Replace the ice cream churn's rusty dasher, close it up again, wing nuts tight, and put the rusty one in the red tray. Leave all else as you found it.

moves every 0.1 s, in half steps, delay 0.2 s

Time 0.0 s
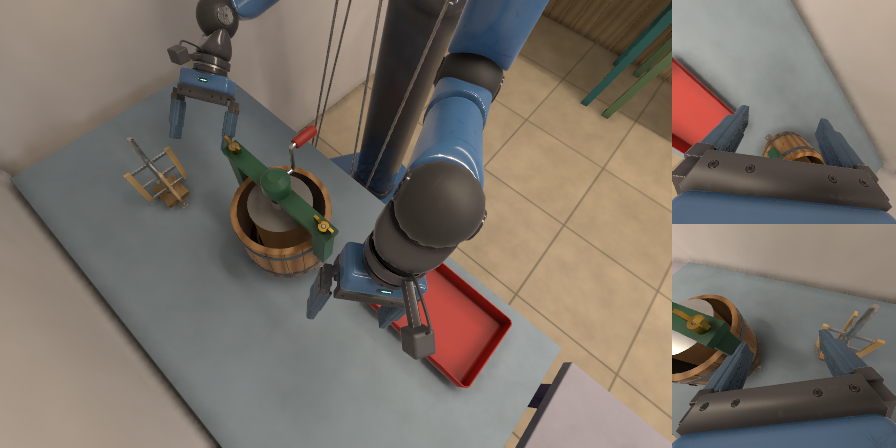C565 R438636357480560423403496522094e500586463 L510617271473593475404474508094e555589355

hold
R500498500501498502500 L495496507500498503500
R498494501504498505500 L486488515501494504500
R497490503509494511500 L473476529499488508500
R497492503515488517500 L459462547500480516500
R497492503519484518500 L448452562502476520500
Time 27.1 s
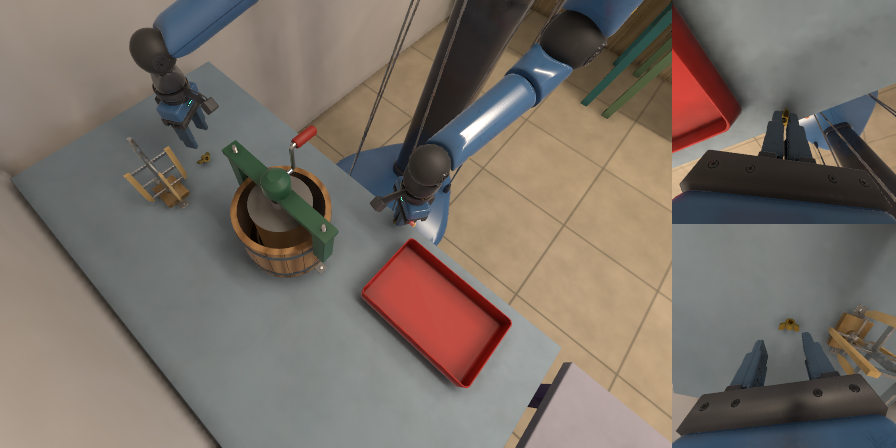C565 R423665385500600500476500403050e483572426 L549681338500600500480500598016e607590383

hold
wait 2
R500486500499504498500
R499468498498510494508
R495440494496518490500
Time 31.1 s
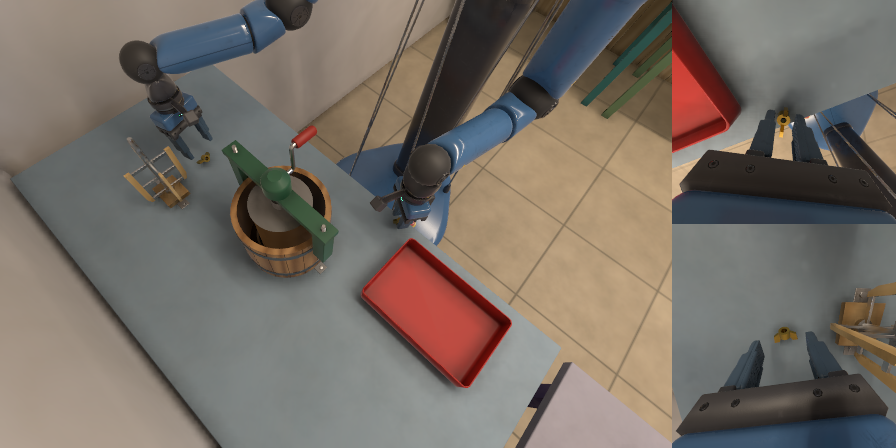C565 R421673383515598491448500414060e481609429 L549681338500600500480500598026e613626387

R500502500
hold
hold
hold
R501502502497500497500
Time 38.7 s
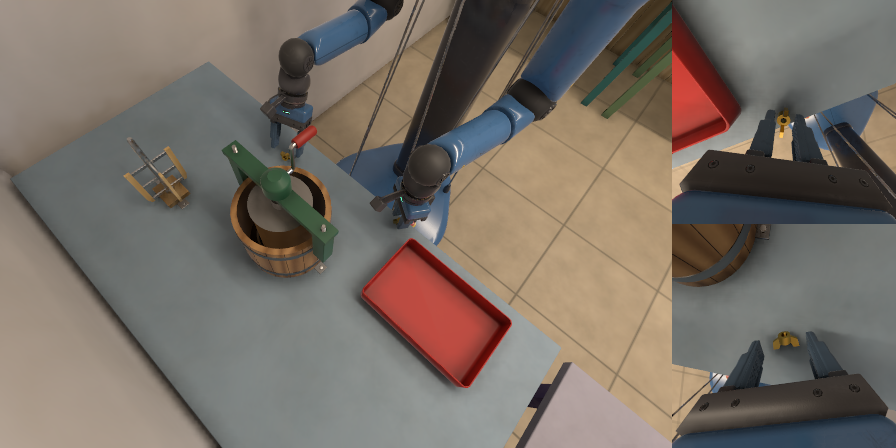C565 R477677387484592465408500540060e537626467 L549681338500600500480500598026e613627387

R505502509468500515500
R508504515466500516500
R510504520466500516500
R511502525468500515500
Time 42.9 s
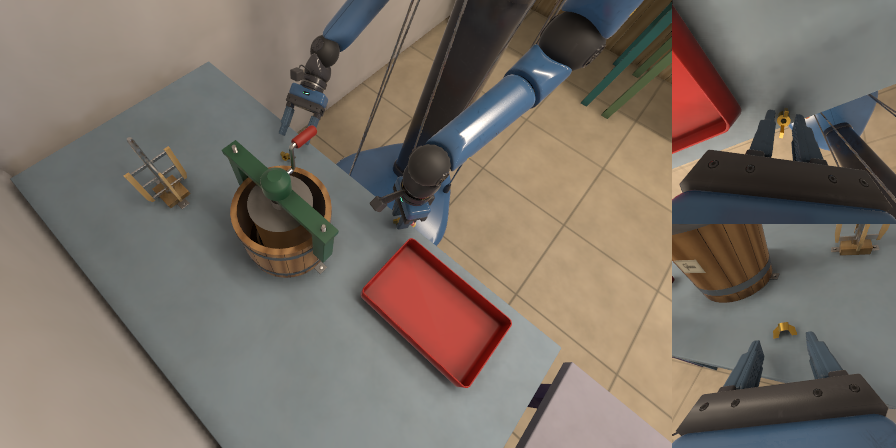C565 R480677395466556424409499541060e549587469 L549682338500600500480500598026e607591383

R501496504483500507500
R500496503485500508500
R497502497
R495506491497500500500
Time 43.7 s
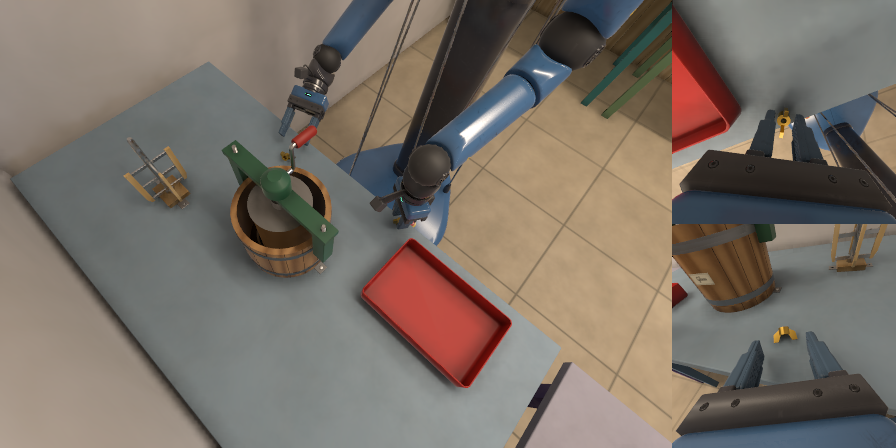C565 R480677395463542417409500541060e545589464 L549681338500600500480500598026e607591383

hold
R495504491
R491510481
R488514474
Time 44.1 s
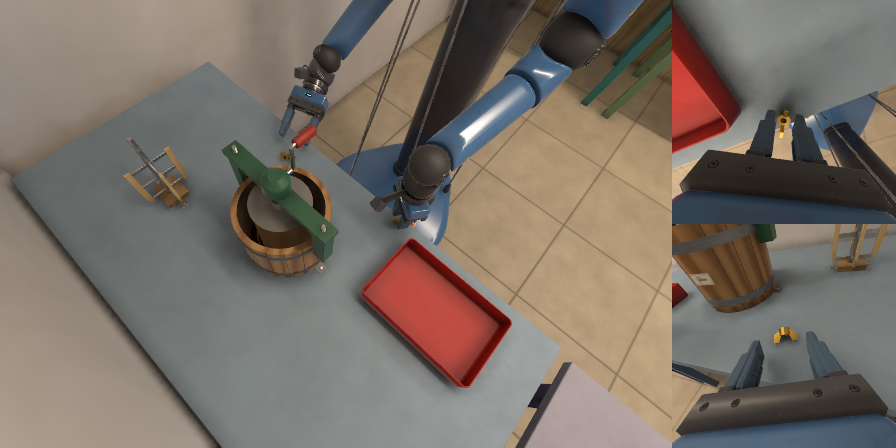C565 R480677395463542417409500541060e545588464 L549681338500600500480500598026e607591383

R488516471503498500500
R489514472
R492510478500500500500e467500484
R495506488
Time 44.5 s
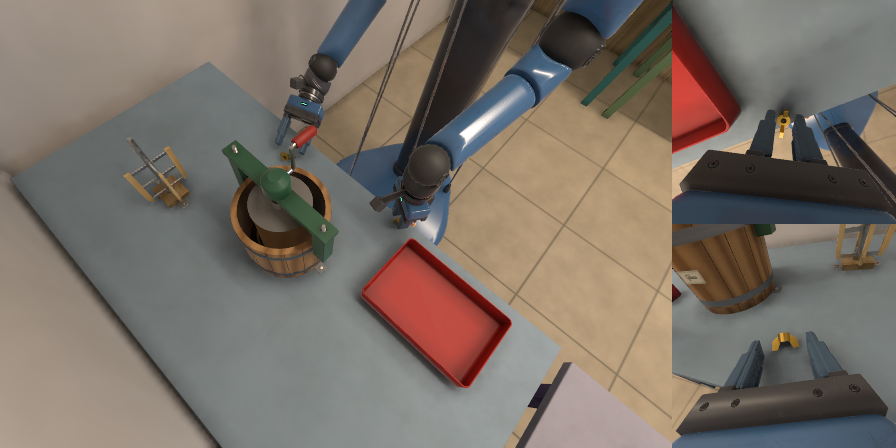C565 R477680389463543417409500540060e538590463 L549681338500600500480500598026e607591383

R499502496
hold
R500498500500500500460
R500498500500500500460
R500500500500500500460
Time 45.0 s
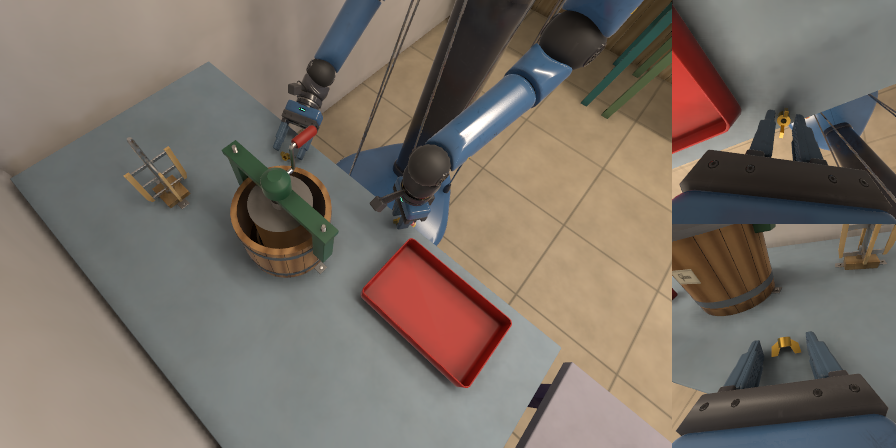C565 R476682386463542417409500541060e534590460 L549681338500600500480500598026e607590383

hold
R500500500500500500460
R500498500500500500460
R501500502500500500490
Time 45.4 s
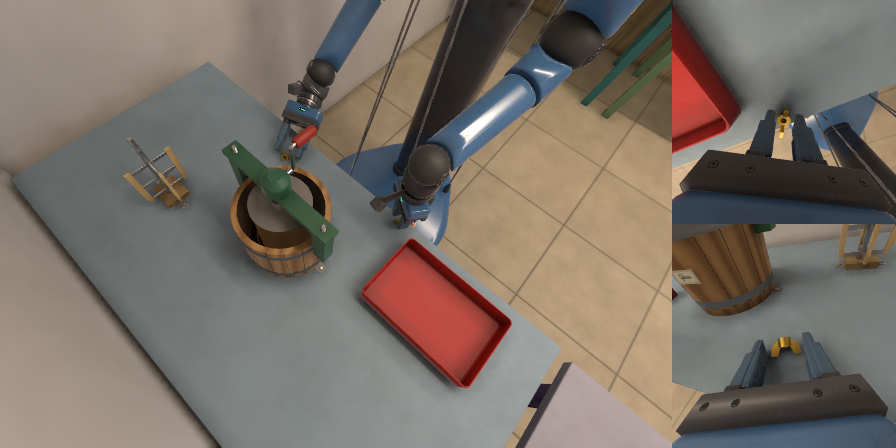C565 R476682386463542417409500541044e534590460 L549681338500600500480500598026e607590383

R501500502500500500490
R500498500500500500490
hold
R500500500
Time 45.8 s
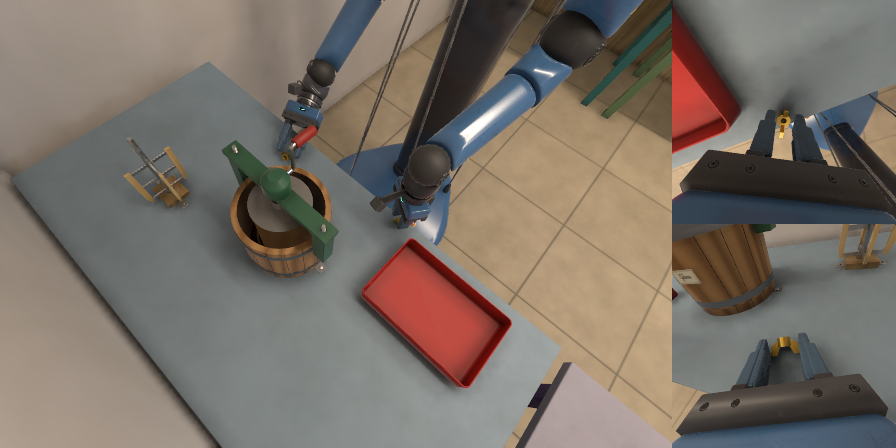C565 R476682386463542417409500541041e534590460 L549681338500600500480500598026e607590383

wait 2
R500488500
R500478500501500502500
R498482501508498506500
R498490501515496514500
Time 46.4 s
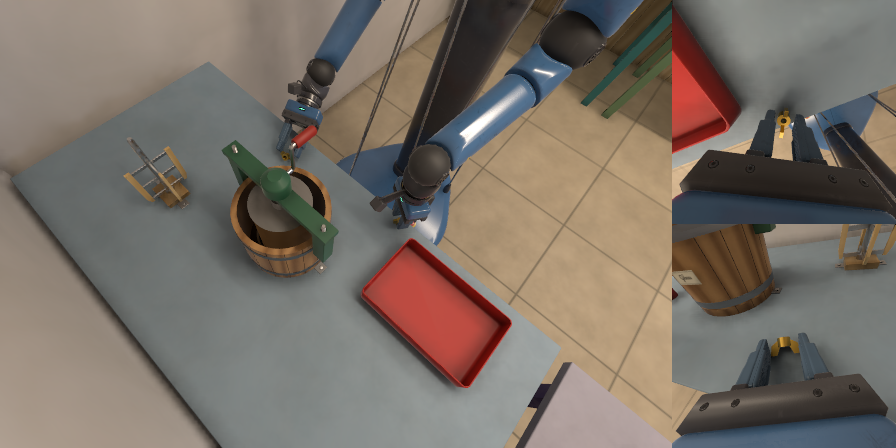C565 R476681386463543417409500541041e535590461 L549681338500600500480500598026e607590383

R500496503521492518500
R498498504526490520500
R498496504528488520500
R498496504529488517500
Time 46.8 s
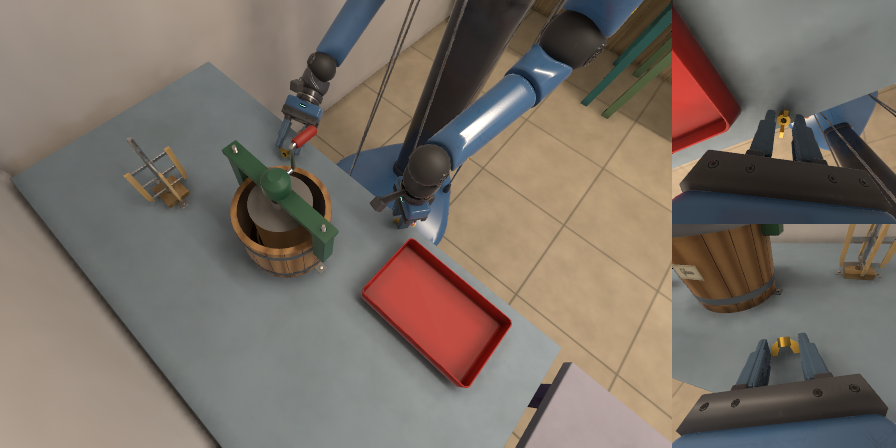C565 R476678387462548421408488537041e539589465 L549681338500600500480500598026e607590383

R500498503526490514500
R498498501525490513500
R498498501522490513500
R500500503521490511500
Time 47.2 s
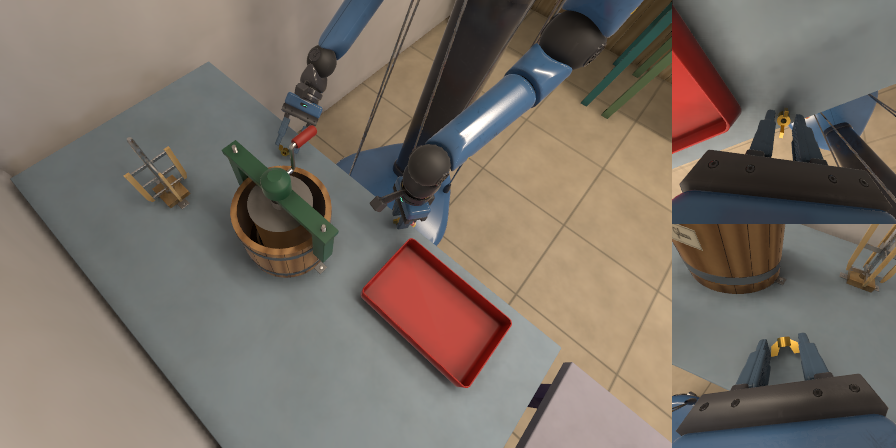C565 R476678387461559429408469524041e541588469 L549681338500600500480500598026e607590383

R501500502522488510500
R498500501523488511500
R498500501523488514500
R500500500523488514500
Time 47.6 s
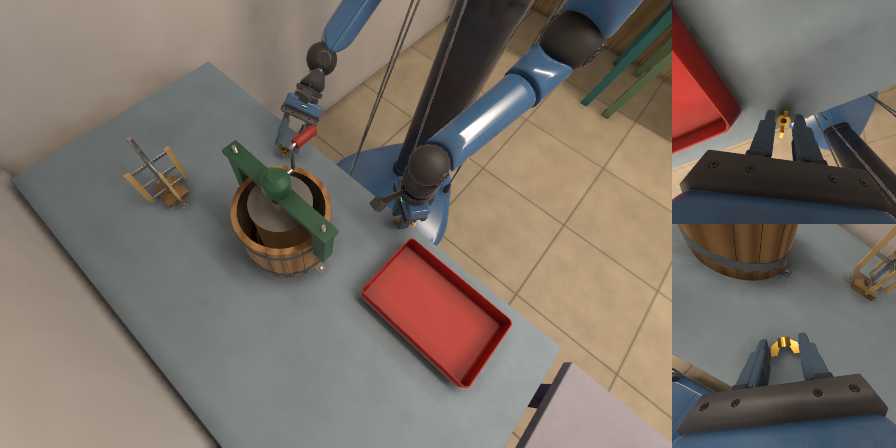C565 R476677388461567436410458510041e541588470 L549681338500600500480500598026e607590383

R500500500526488514500
R500500500530486516500
R500498500530486516500
R499498498530486516500
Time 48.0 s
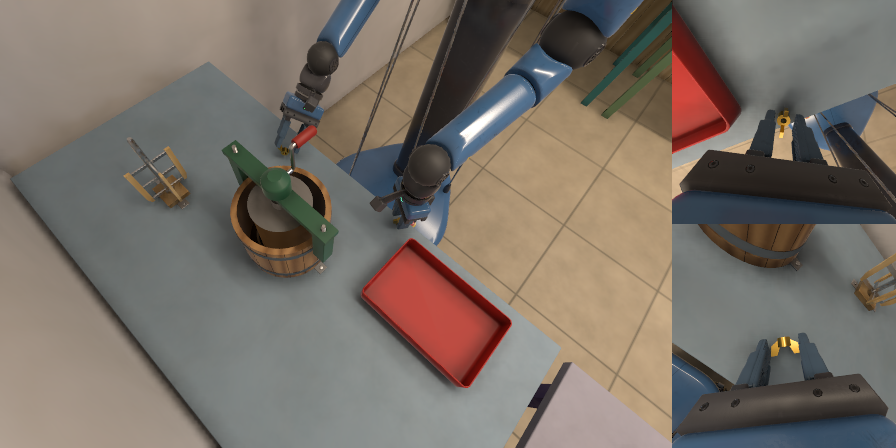C565 R476678388460573445415448493041e539588471 L549681338500600500480500598026e607590383

R499500498530484516500
R500500497530484516500
R500500497530484516500
R500500497530484516500
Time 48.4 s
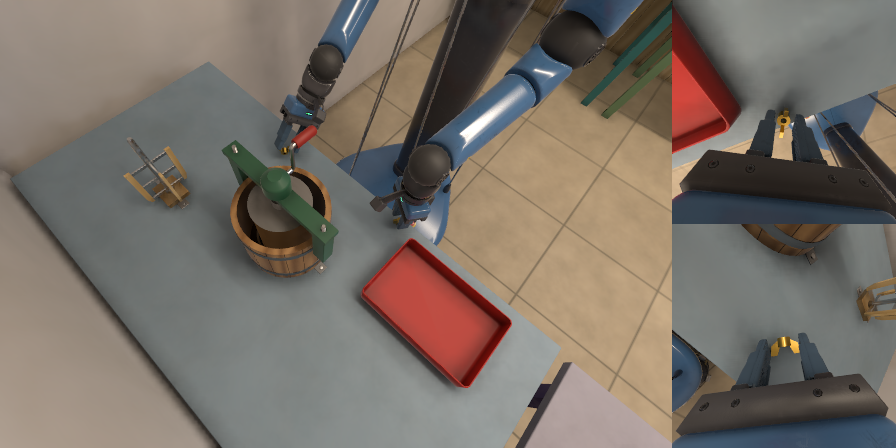C565 R476677387456579459424442471041e536588470 L549681338500600500480500598026e607590383

R500500494530486516500
R502502496530486516500
R500500494532486515500
R502500496530486513500
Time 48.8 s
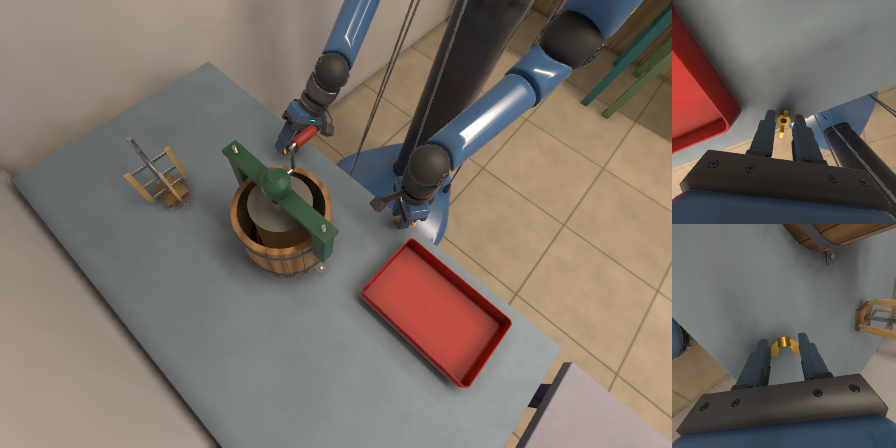C565 R476678387450582472435443450041e532589467 L549681338500600500480500598026e607590383

R502500493530486513500
R502502496532486515500
R500500494532486515500
R500500494530486513500
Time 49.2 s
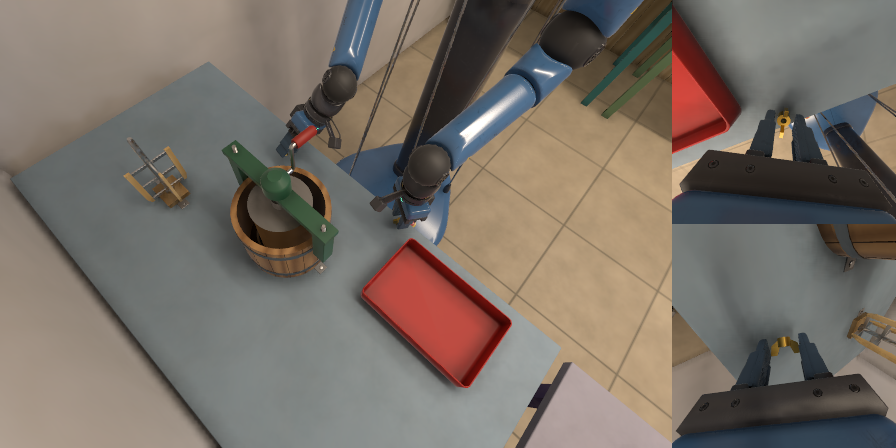C565 R476678385443581485448450430041e529590460 L549681338500600500480500598026e607590383

R502500493532486512500
R503502495533488514500
R502502496533488514500
R500502497533490511500
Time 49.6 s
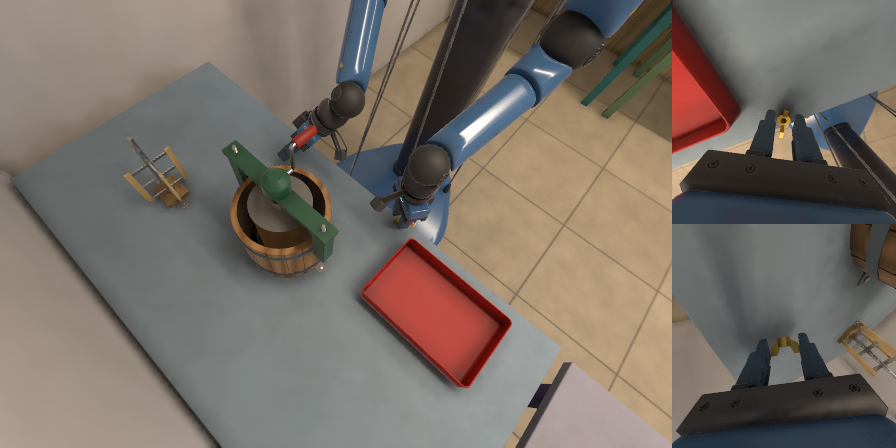C565 R476678384435576498461465415041e527590452 L549681338500600500480500598026e607590383

R500502497533490508500
R502502499533490508500
R501502502529492506500
R500504500521494503500
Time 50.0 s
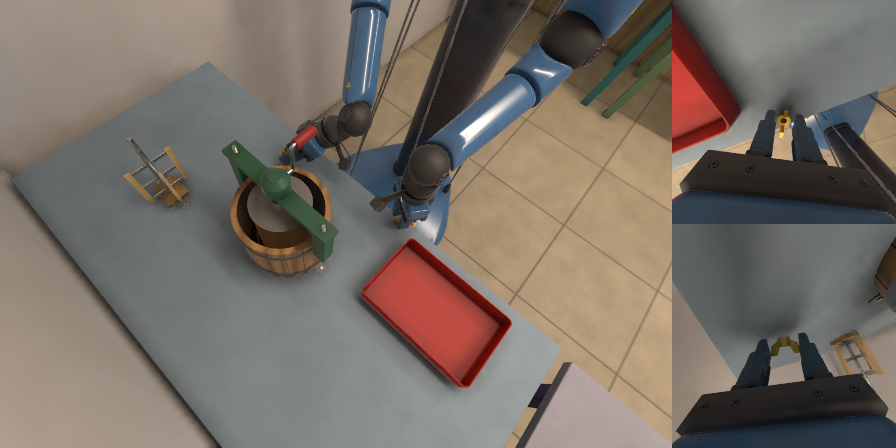C565 R476679383429569511471485405041e526589440 L549681338500600500480500598026e607590383

R500512500511498501500
R501520502
R500514500500500500500
R500504500
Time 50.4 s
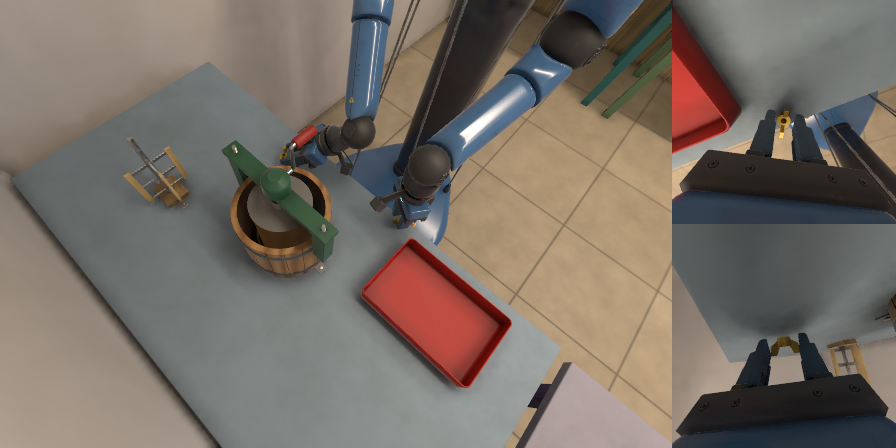C565 R476680383426565519476500403041e525586429 L549681338500600500480500598026e607590383

hold
hold
R500500500500500500519
hold
hold
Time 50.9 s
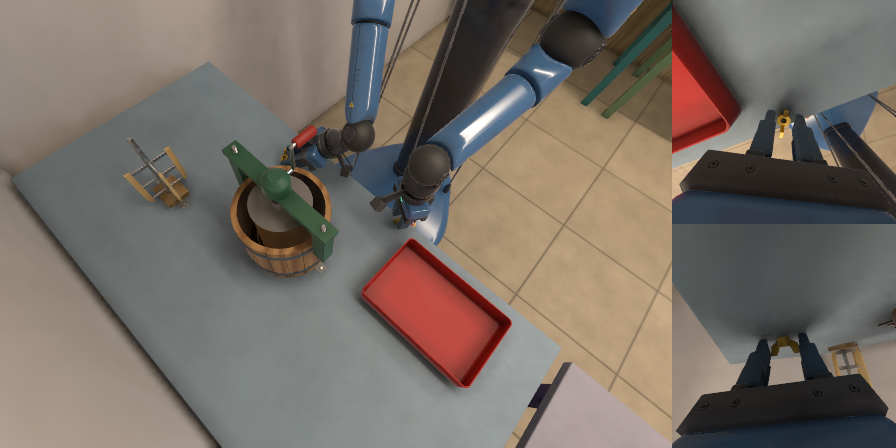C565 R476682384426565519476500403041e525585426 L549681338500600500480500598026e607590383

hold
hold
hold
R504494499
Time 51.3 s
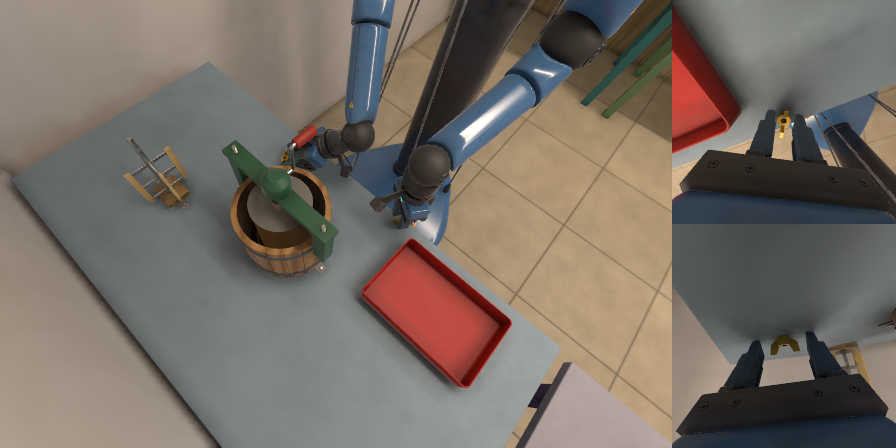C565 R476682383426565519476500403060e525585426 L549681338500600500480500598026e607590383

R514486498
R523480496
R527478495497502500500
R523480493493506498500
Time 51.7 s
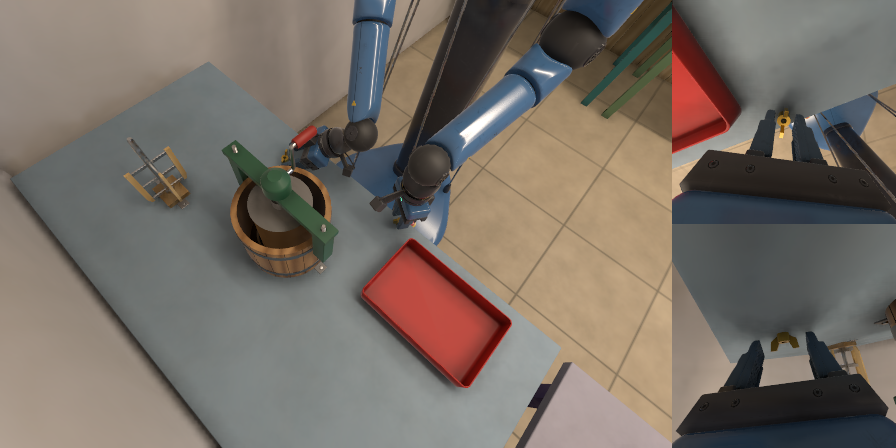C565 R478680383426565519476500403060e525586428 L549681338500600500480500598026e607590383

R514488498486512493500
R504494499478516490500
R497498503475520490500
R494498502477524489494
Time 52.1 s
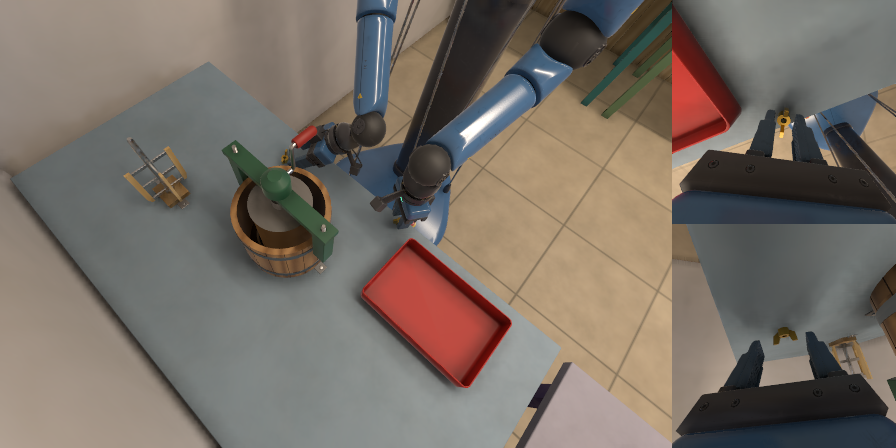C565 R483677382429569518469493405060e527587434 L549681338500600500480500598026e607590383

R494498502475524487500
R493498504475524487490
R490498504477526489500
R490498504478526487493
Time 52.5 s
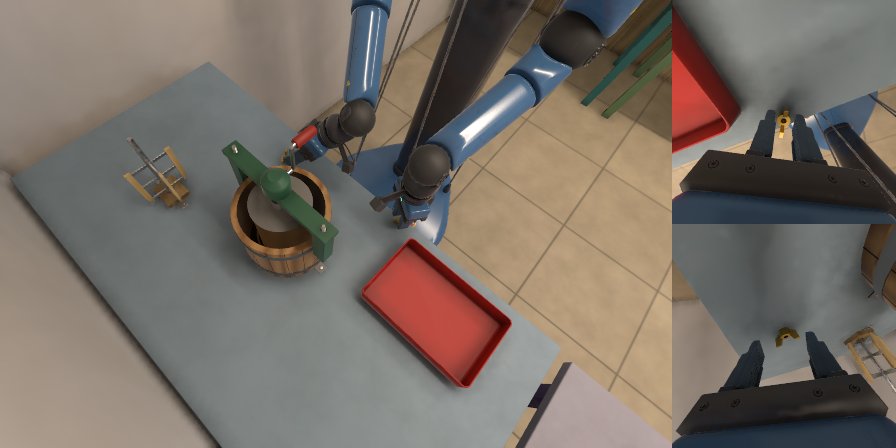C565 R481676382439578515452480415059e526589440 L549681338500600500480500598026e607590383

R489496502478526487500
R489496502479528489496
R490496504481528487500
R490494504482528486496
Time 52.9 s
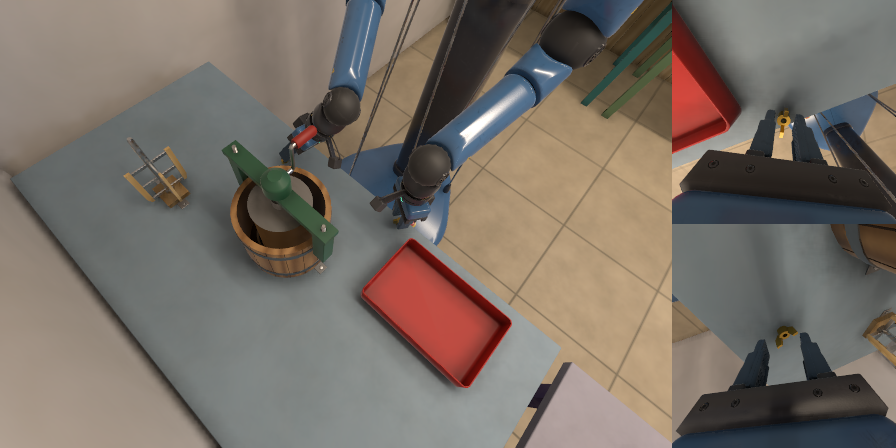C565 R479676383450585513434472431041e525589445 L549681338500600500480500598026e607590383

R490494504482528486500
R491494502482528486497
R491494502484530488500
R494492502485530486500
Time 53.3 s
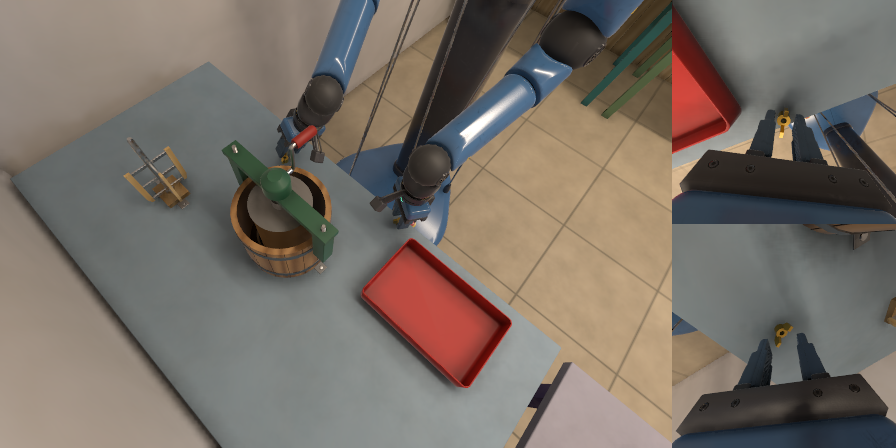C565 R477675384462592510418471451034e524589447 L549681338500600500480500598026e607590383

R496492501487530485500
R494492500487530485500
R494494500488532486500
R496494501490532485500
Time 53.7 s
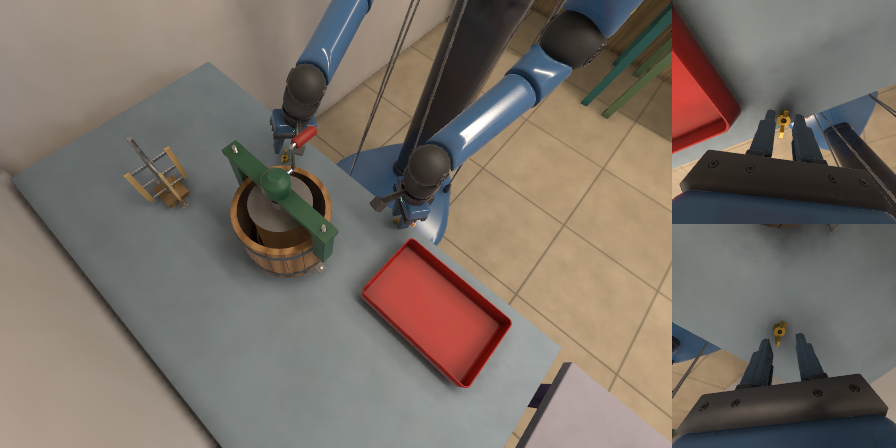C565 R475673384474596507406476475034e524590448 L549681338500600500480500598026e607590383

R497494500491530484500
R499494498491530484500
R502496499491532484500
R502498499494530484500
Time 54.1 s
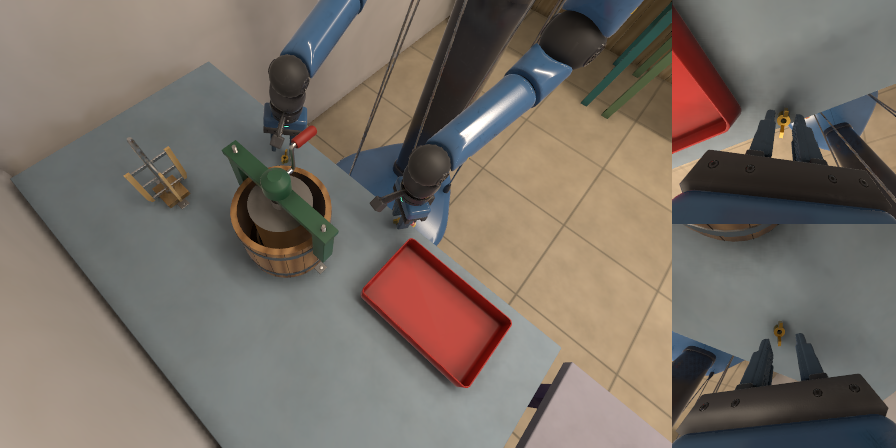C565 R474672384487599504401487500034e522589447 L549681338500600500480500598026e607590383

R503502500495526486500
R503506500496520490500
R503512500499512496500
R500514500500504497500
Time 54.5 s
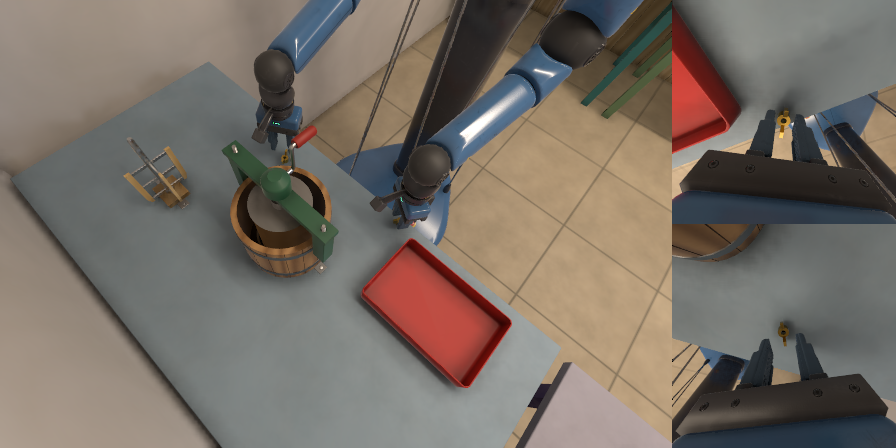C565 R475672384499600501402498521034e520589446 L549681338500600500480500598026e607590383

hold
hold
hold
hold
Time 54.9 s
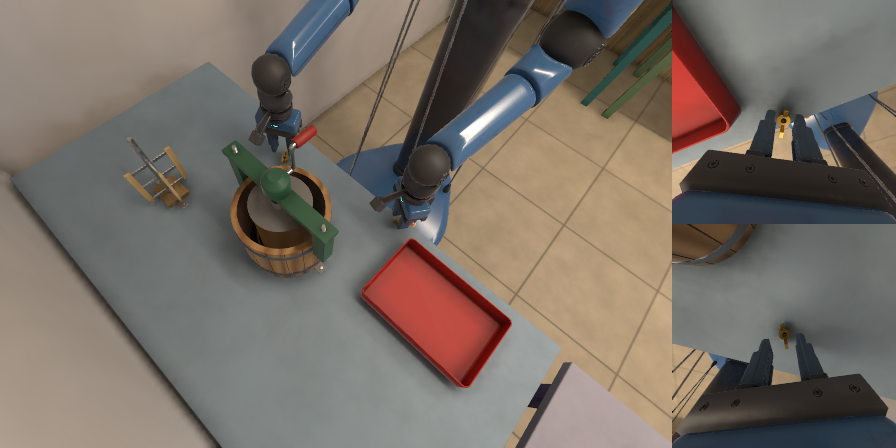C565 R475674384500600500403500524034e519589444 L549681338500600500480500598026e607590383

hold
R501488492497500503500
R501472480493498504500
R502448466484498506500
R500426455477498510503
R499410448471498512500
R499402445468498512507
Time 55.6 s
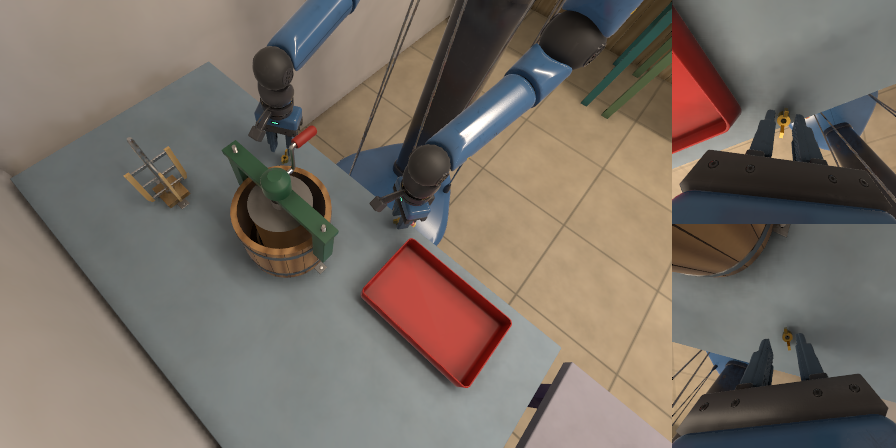C565 R475668379497600494403499524034e521589447 L549681338500600500480500598026e607590383

R499400445468498512500
R498400443468500515505
R498400443469500514500
R498400443471498512505
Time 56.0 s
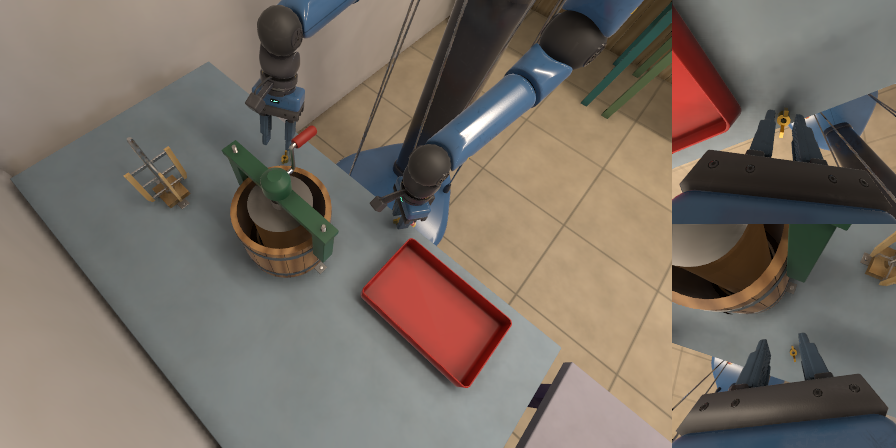C565 R475647368488595471403495523041e525590452 L549681338500600500480500598026e607590383

R499398445471498512500
R501398443472498511505
R501400443477498510500
R502402442481498509506
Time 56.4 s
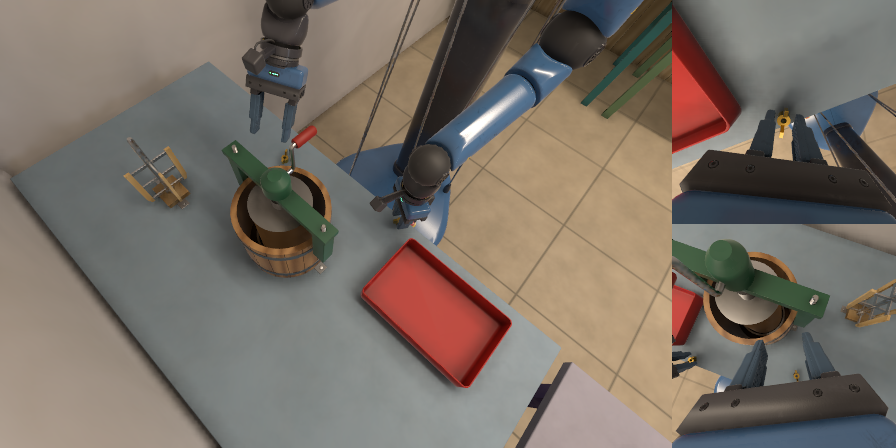C565 R474625355479585451403490524050e525590452 L549681338500600500480500598026e607590383

R504404444485498508500
R504408441491498505507
R507416441503498500500
R510428441514498495500
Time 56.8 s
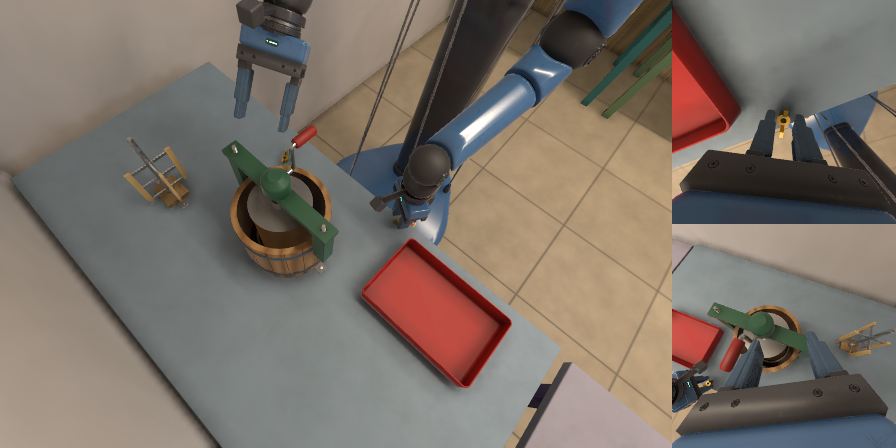C565 R475603343474575439404487524061e522589445 L549681338500600500480500598026e607590383

R510456451525498492500
R509484465532498491500
R510502478535498488500
R511514488536498487500
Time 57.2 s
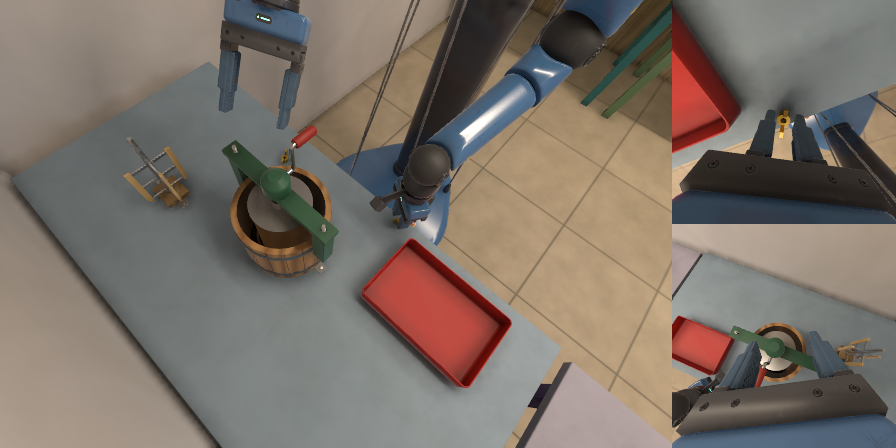C565 R477588331477581446403487522068e515584425 L549681338500600500480500598026e607590383

R509528495535498485500
R509538498535498485500
R507546499533498487500
R508556501533498487500
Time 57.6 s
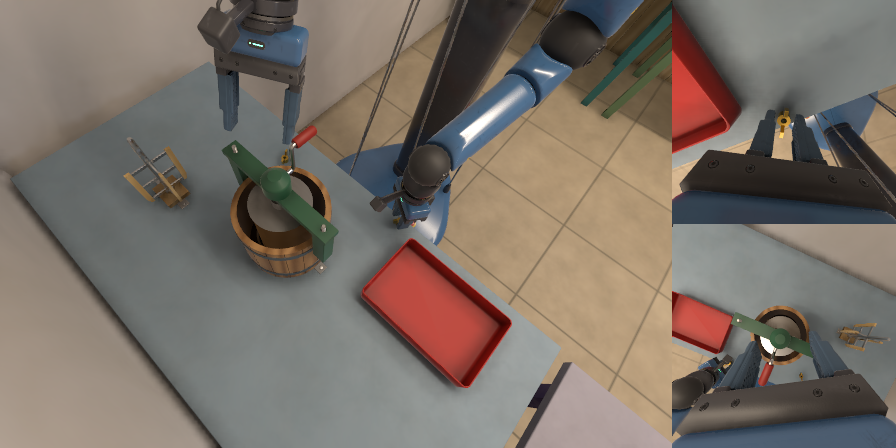C565 R479591327487594469402492517068e511576410 L549681338500600500480500598026e607590383

R507570502530498489500
R505578503525498492500
R504564505513498494500
R501540502503500497500
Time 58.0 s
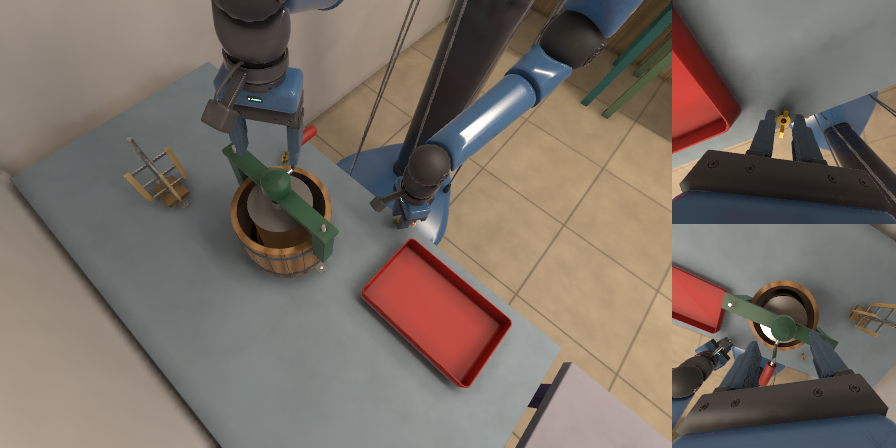C565 R480604327497600494401498515068e508570402 L549681338500600500480500598026e607590383

R500518503
R501504502
hold
hold
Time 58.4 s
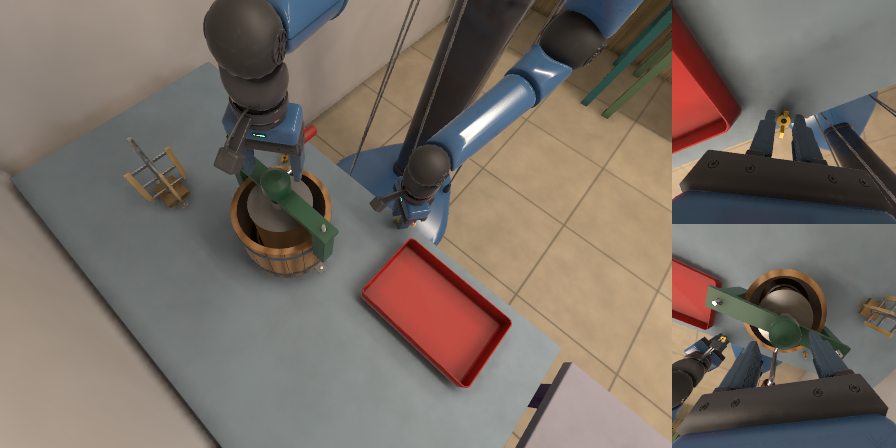C565 R481614327500600500401500514068e508569401 L549681338500600500480500598026e607590383

hold
R499510498
R496522498
R497532500502500499500
R497538500
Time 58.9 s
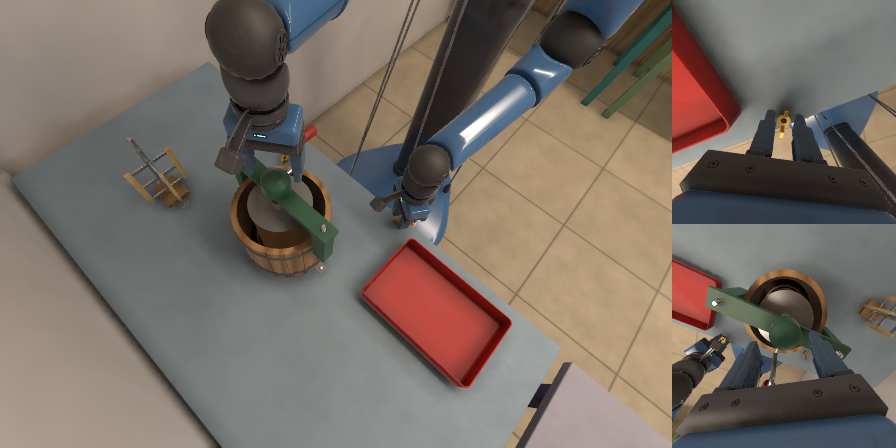C565 R481615327499600500401500514068e508569402 L549681338500600500480500598026e607590383

R499536498
R500528500
hold
R501502502
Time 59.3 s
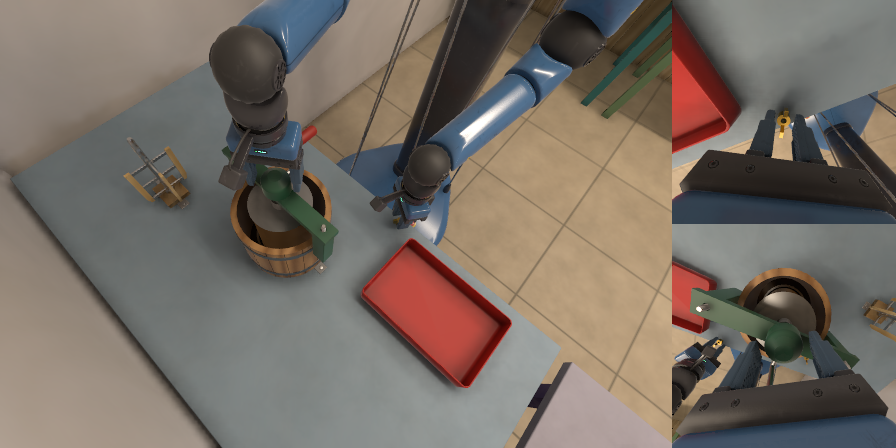C565 R480623327500600501401500514068e507569401 L549681338500600500480500598026e607590383

R500500500500500500460
R500500500500500500460
R500498500500500500460
hold
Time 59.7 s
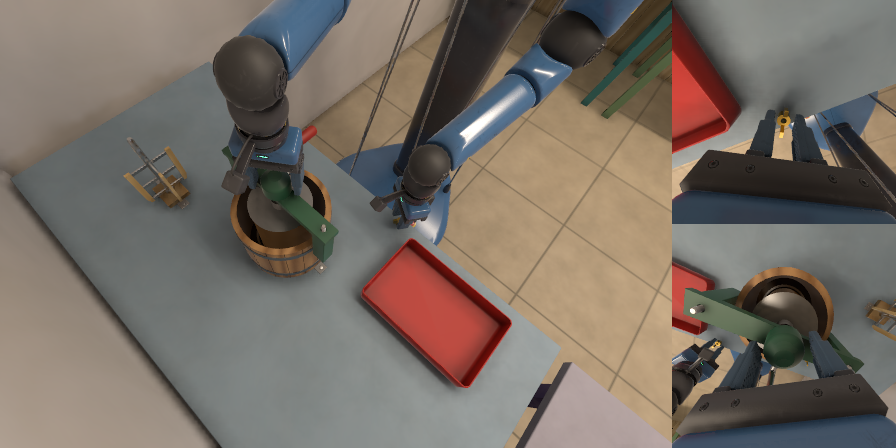C565 R480624327500600501401500514068e508569402 L549681338500600500480500598026e607590383

R500500500500500500460
R500500500500500500490
R500500500500500500490
R500500500500500500490
hold
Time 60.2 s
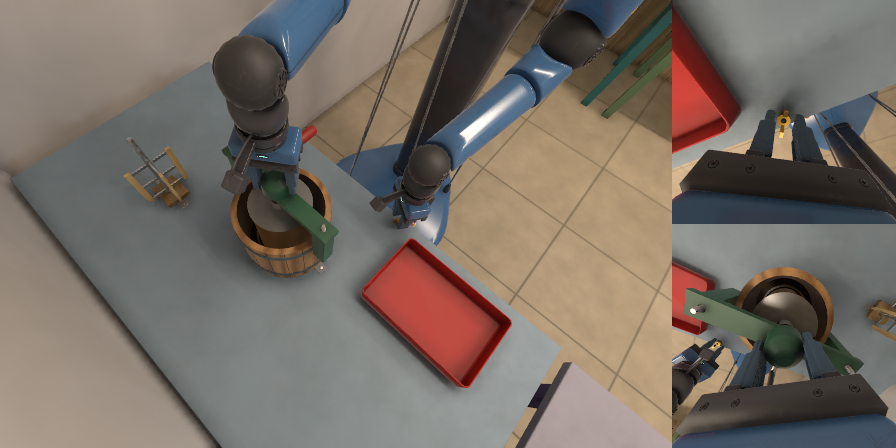C565 R480624327500600501401500514051e508569402 L549681338500600500480500598026e607590383

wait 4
R500486500 L500484500
R500470500 L498466501500500503500
R501446502 L489444499495500510500
R501430510497500500500 L473424497492500518509
R496444538494500500500 L447418491487502525500
